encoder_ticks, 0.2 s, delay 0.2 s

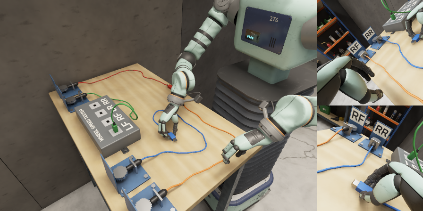R joints 42 11 -43 89 38 -83 83, 507 50 15, -2 31 -95, 100 8 0, 13, tips 13 26 104, 18 51 105, 4 52 105. L joints 47 87 -68 131 38 -50 98, 426 264 80, 12 -16 -98, -99 9 -13, 31, tips 13 -18 104, 18 -61 105, 4 -61 105. Torso joints 285. Base. Camera 765 490 546, -34 -71 -61, -89 46 -3
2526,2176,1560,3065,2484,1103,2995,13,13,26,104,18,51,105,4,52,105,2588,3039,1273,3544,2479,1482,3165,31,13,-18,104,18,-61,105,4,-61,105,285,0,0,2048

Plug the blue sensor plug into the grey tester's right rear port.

2534,2182,1557,3084,2485,1083,2985,1,14,40,99,17,42,102,4,47,103,2588,3040,1273,3544,2479,1482,3166,31,13,-18,104,18,-61,105,4,-61,105,285,0,0,2048
